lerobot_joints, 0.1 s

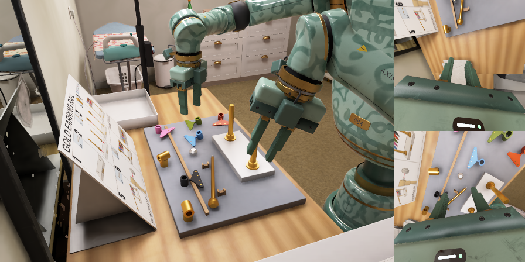R joints 73 41 -71 89 -144 116 59, 506 -243 1031, -1 0 -100, -80 -61 1, 53. L joints 65 27 -60 110 97 -124 -7, 481 89 1085, 32 -11 -94, -83 45 -34, 27. Torso joints 425. Base. Camera 732 465 1387, -28 -81 -51, -94 34 -2
{"right_j1.pos": 73.0, "right_j2.pos": 41.1, "right_j3.pos": -71.5, "right_j4.pos": 88.9, "right_j5.pos": -143.9, "right_j6.pos": 116.1, "right_j7.pos": 58.7, "right_grip.pos": 49, "left_j1.pos": 64.8, "left_j2.pos": 26.9, "left_j3.pos": -59.7, "left_j4.pos": 109.7, "left_j5.pos": 97.0, "left_j6.pos": -124.0, "left_j7.pos": -7.5, "left_grip.pos": 24, "t1.pos": 425.1, "forward.pos": 0.0, "left.pos": 0.0, "turn_left.pos": 0.0}

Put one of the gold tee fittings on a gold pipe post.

{"right_j1.pos": 73.5, "right_j2.pos": 31.2, "right_j3.pos": -70.9, "right_j4.pos": 69.6, "right_j5.pos": -145.3, "right_j6.pos": 111.7, "right_j7.pos": 60.1, "right_grip.pos": 49, "left_j1.pos": 64.8, "left_j2.pos": 27.0, "left_j3.pos": -59.7, "left_j4.pos": 109.7, "left_j5.pos": 97.1, "left_j6.pos": -124.0, "left_j7.pos": -7.5, "left_grip.pos": 24, "t1.pos": 425.1, "forward.pos": 0.0, "left.pos": 0.2, "turn_left.pos": 0.0}
